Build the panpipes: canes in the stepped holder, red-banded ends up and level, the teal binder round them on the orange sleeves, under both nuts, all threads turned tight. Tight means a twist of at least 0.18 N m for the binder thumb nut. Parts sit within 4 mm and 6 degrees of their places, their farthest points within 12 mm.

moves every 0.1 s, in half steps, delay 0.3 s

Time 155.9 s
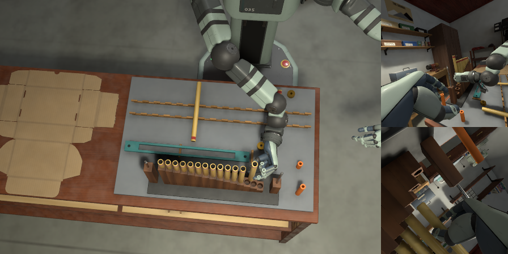C570 R530874338418501442558500418006t513525604i513551605m505537553r491536547e509835426 L614858366428564525560541569019t513483604i513438605m506463562r491466556e645838432

hold
hold
hold
R494502501
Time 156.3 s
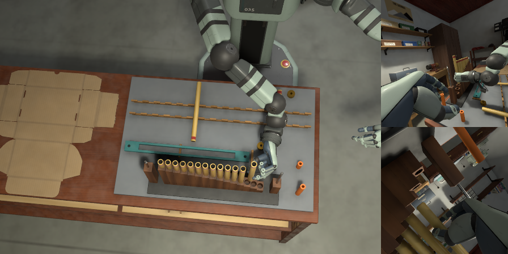C570 R529874338418501442558500418006t513525604i513551605m505537553r491536547e509835426 L613858366428564525560540569019t513483604i513438605m506463562r491466556e645838432

R490504498498500502500
R489504496
R490504498
R492504498
R494504501
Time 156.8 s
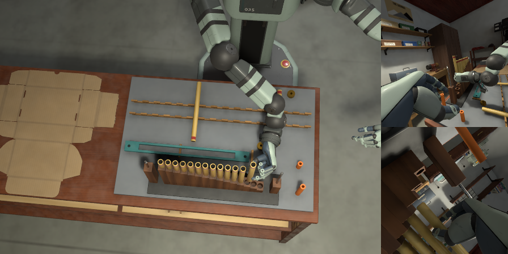C570 R528875338418500442558499418006t513525604i513551605m505537553r491536547e509835426 L613858366428564525560540569019t513483604i513438605m506463562r491466556e645838432

R496504501
R497508504
R499510504
R499510504
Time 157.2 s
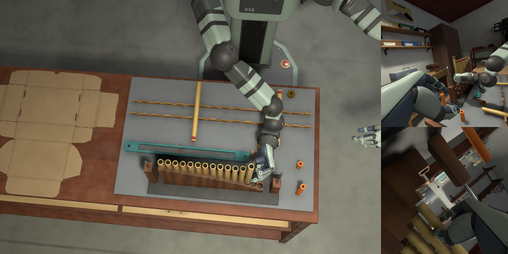C570 R527876337418499442558499418006t513525604i513551605m505537553r491536547e509836426 L613858366428564526560540569019t513483604i513438605m506463562r491466556e645838432

R497506504
hold
hold
R497510504
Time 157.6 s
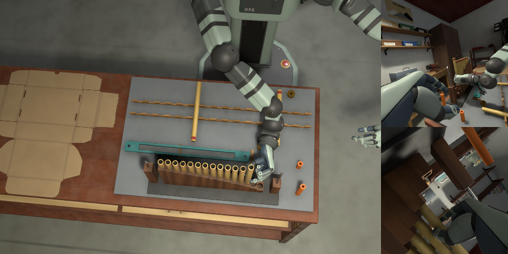C570 R527878336418499442558499418006t513525604i513551605m505537553r491536547e509837427 L613858366428564525560540569019t513483604i513438605m506463562r491466556e645838432

R497520504
R499524504e502524502
R498520502t501508498i501494498m500501499e500522502
R495512503t500503500i500498500m500501500
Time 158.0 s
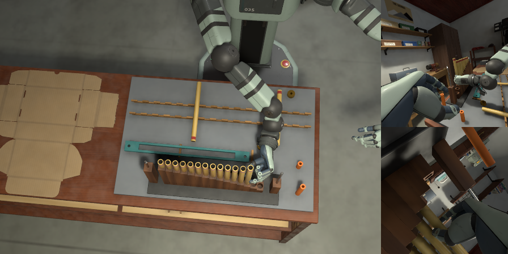C570 R527880336418499442558499418006t513525604i513551605m505537553r491536547e510838427 L613858366428564525560540569019t513483604i513438605m506463562r491466556e645838432

Rt500499500i500501500m500499500
R499498504m500499501
Rt500499500
Rt500499500i500501500
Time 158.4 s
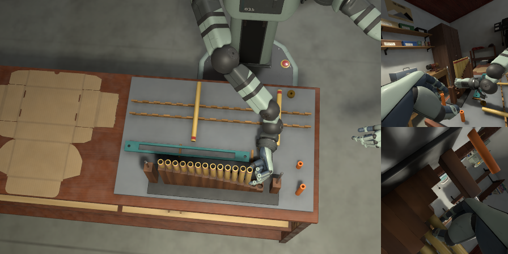C570 R527884336418499442558499418007t513525604i513552605m506538553r491536547e510842427 L613858366428564526560540569019t513483604i513438605m506463562r491466556e645838432

Rt501497500i500503500
Rt501496500i500504500
Rt500497500i500504500m500500502r500499502
Rm500500505r500499504
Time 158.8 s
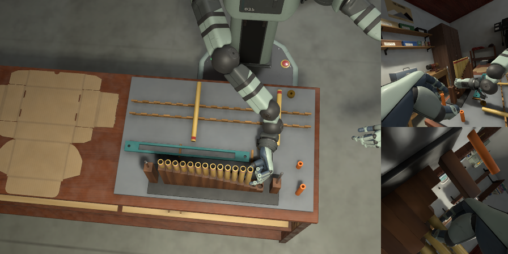C570 R527884336418499442558499418009t512524604i513553605m506537554r491536547e510842427 L613858366428564526560540569019t513483604i513438605m506463562r491466556e645838432

Ri500502500m500500505r500499505 L495500505t500499500
Rm500500505r500499505 L481506510496506497500i500501500
Rm500500504r500499504 L462514515493516492500
L443524521490524490500e486488487
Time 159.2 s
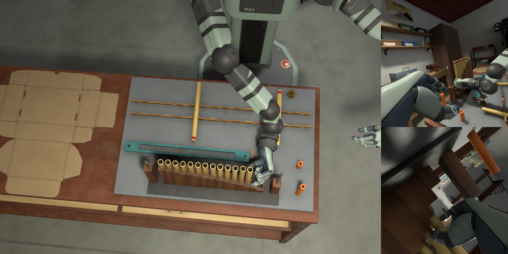C570 R527884336418499442558499418014t513520604i513557605m506537556r491535549e510842427 L613858366428564526560540569019t513483604i513438605m506463562r491466556e645838432

Rr500500502 L431532526488526489500e486474487
Rm500500501 L433530529490524490500e483470484
R501498506t500498500i500502500 L441526526490522490500e483468484
R515496515t500497500i500503500e504506503 L448524526490520490500e479468485
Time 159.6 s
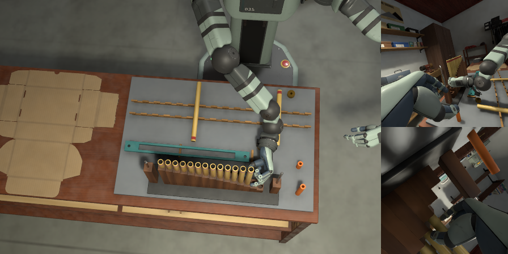C570 R527884336418499442558499418015t513520604i513559605m506536561r491533554e510842427 L607862368434569530569540560018t513482604i513439605m506463562r491466556e643837430

R528494524502500498500e500504500 L451522527490516490500e475462482
R521490525513492495500 L449522528490516490500e470454488
R509482524525484489500 L444524533488518487500e466446485
R494478527532478484500 L434530541485522485500e450436487
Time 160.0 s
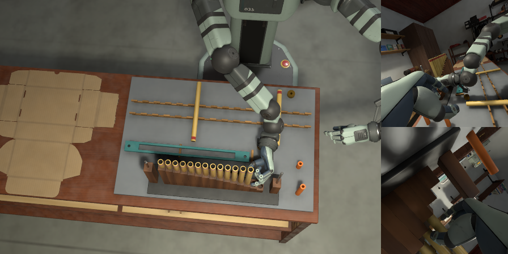C570 R529884337418499442558499418017t513519604i513560605m506536562r491534556e510842427 L594869373445576535581539544018t513482604i513439605m506463562r491466556e639829427

R482478537534474483500 L427534548482524480500
R467482550534476485500e404442500 L423536555476524477500
R450484563532480484500 L424538562471524473500
R429486573532484482500 L426542568467526471500
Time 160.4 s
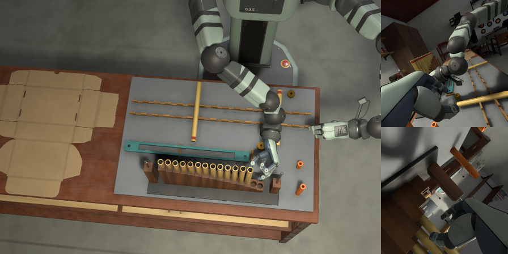C570 R532882342425515435566508425019t512517604i513562605m506536562r491534556e499834424 L583875379457583535589534529018t513482604i513439605m506463562r491466556e631815424

R414490578534488483500 L432544571464526468500
R405492580532492482500e371478548 L446544562461522469500
R403492580530494484500e375488559 L461544547467520475500
R411494573528496485500e393494563 L480544526481512484500
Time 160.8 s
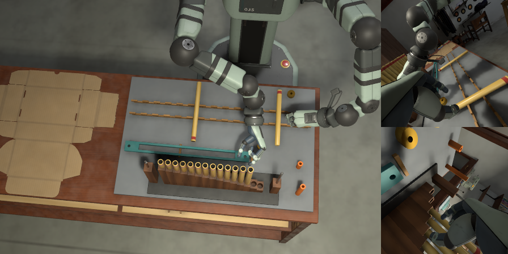C570 R522879355440541431579515440019t512517604i513562605m506536562r491534556e474822426 L567885392480596522598519505018t513482604i513439605m506463562r491466556e605797423

R426496562523498488500 L494542511493504494500
R447498546516500491500 L502526502
R467498530509500494500
R485498515
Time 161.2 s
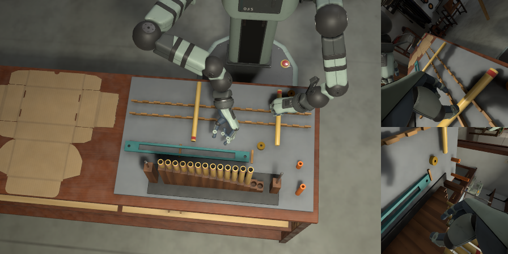C570 R502878372450562439584517448019t512517604i513562605m506536562r491534556e448818439 L559895401501600501599499490018t513482604i513439605m506463562r491466556e583791427

R496498507502502500500
hold
hold
L502500502
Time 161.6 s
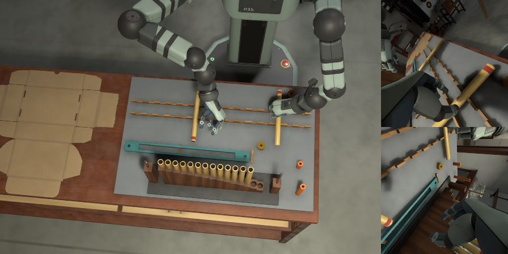C570 R494878379454569444585517450019t512517604i513562605m506536562r491534556e438818447 L559898401501600500599499489018t513482604i513439605m506463562r491466556e582793426

hold
R502498500 L502500502
R504498499 L504500501
hold
R504500503 L502500502
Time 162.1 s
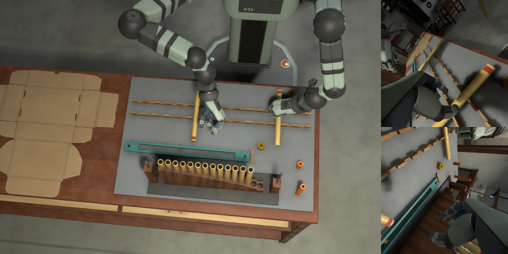C570 R494878379453569445585517450019t512517604i513562605m506536562r491534556e438818447 L559898401501600500599499489018t513482604i513439605m506463562r491466556e582793426

hold
hold
L502514502
L502528500
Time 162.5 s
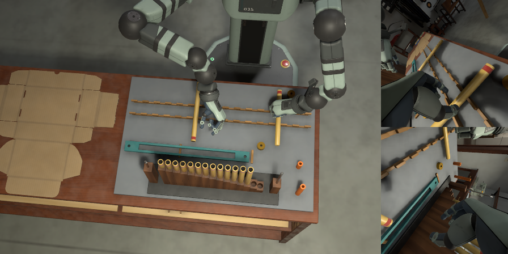C570 R494878379453569445585517450019t512517604i513562605m506536562r491534556e439818446 L559898401501600500599499489018t513482604i513439605m506463562r491466556e582793426

L502532500
L502528500t500498500i500502500
L500516502t500495500i500505500
L500504502
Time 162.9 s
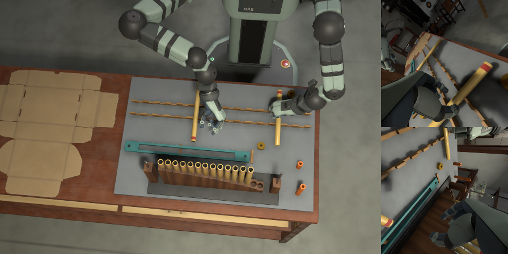C570 R494878379453569445585517450019t512517604i513562605m506536562r491534556e439818446 L559901401501600500599499489018t513482604i513439605m506463562r491466556e582796424

Lt500495500i500505500
Lt500496500i500505500
Lt499496500i500505500
Lt499496500i500505500
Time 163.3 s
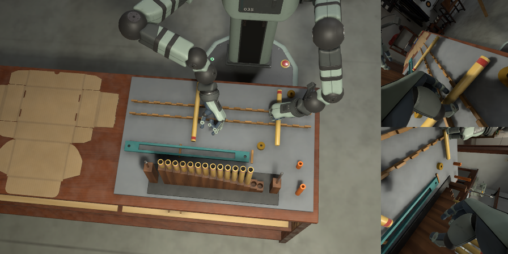C570 R494878379453569445585517450019t512517604i513562605m506536562r491534556e439818446 L559906401501600500599499489012t513478604i513443605m506463562r491466556e583799423

Lt500499500i500502500
Lt501495498i501505498m500500499r500500499
Lt501491497i502509497m500500497r500500497
L502496502
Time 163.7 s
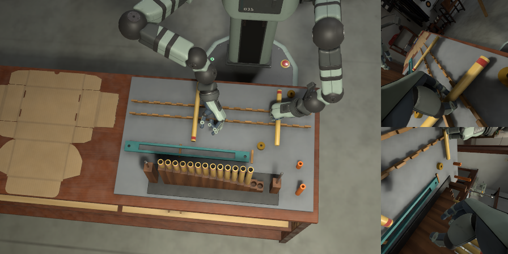C570 R494878379453569445585517450019t512517604i513562605m506536562r491534556e439818446 L559906401501600500599499489007t513475605i513447606m506463562r491466556e583799423

L502480502t501491497i501509497m500500497
L500462500502498502500m500500497r500500498
L495458493504486511500t501491498r500500498
L493462484508472520500m500500497r500500498
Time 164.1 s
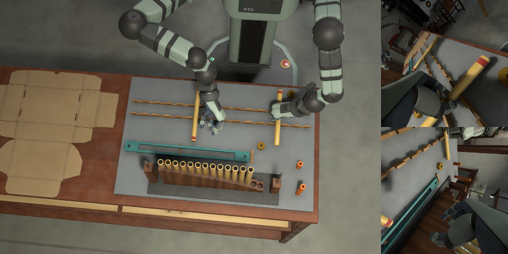C570 R494878379453569445585517450019t512517604i513562605m506536562r491534556e439818446 L559905401501600500599499489006t513474604i514448605m506463560r491466553e583798423

R502498500 L489468475515462528500
L485470466516456532500m500500497r500500498
L481470463515454534500
L479470463517454536500
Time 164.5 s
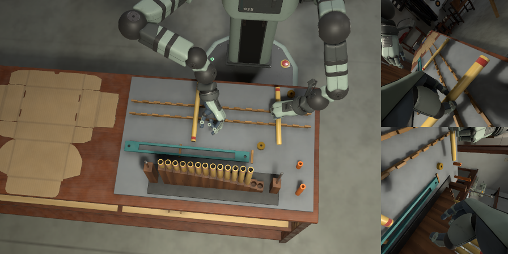C570 R494878379453569445585517450019t512517604i513562605m506536562r491534556e439818446 L558897399493600503600507500006t513474604i513449605m506463557r491466551e588794424

L480468459517456536500m500499498r500499498
L480468457517456536500
L478470457518458539500
L479470455518458539500
